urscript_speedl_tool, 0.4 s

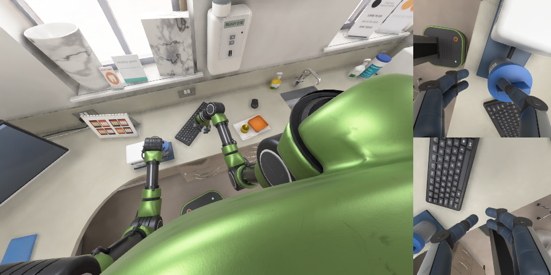R -26 774 458, 0 100 0, 99 0 -12, 13, tips 0 -16 145, 12 14 146, -12 14 146. L -278 820 321, 3 100 -4, -49 5 87, 51, tips 0 36 146, 12 -32 147, -12 -32 147. Base. Head -27 62. Camera 949, 0 89 46, 100 0 0

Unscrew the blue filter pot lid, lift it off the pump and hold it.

speedl(in_tool([0.000, 0.000, 0.000, 0.00, 0.00, 0.00]), a=5) # right
rq_move(229) # right
set_thumb([0.000, 0.000, 0.000]) # right
set_index([0.000, 0.000, 0.000]) # right
set_middle([0.000, 0.000, 0.000]) # right
speedl(in_tool([-0.065, 0.052, -0.004, 0.00, 0.00, -0.01]), a=5) # left
rq_move(161) # left
set_thumb([0.000, 0.000, 0.000]) # left
set_index([0.000, 0.000, 0.000]) # left
set_middle([0.000, 0.000, 0.000]) # left
set_base([0.000, 0.001, 0.002])
set_head([0.00, 0.00])
